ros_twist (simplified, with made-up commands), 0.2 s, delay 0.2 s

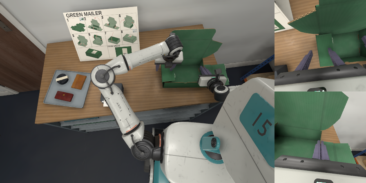R 529 -76 47, 84 9 -54, 10 -99 0, 2. L 474 163 104, 17 3 -98, 11 -99 -1, 70. Base. Camera 46 234 819, 35 9 -93, 11 -99 -5

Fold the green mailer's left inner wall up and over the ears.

right_twist: {linear: {x: 0.000, y: 0.000, z: 0.000}, angular: {x: 0.00, y: 0.00, z: 0.00}}
right_gripper: {position: 0.000}
left_twist: {linear: {x: 0.001, y: -0.017, z: -0.063}, angular: {x: 0.09, y: 0.01, z: 0.00}}
left_gripper: {position: 0.056}
cmd_vel: {linear: {x: 0.000, y: 0.000}, angular: {z: 0.00}}
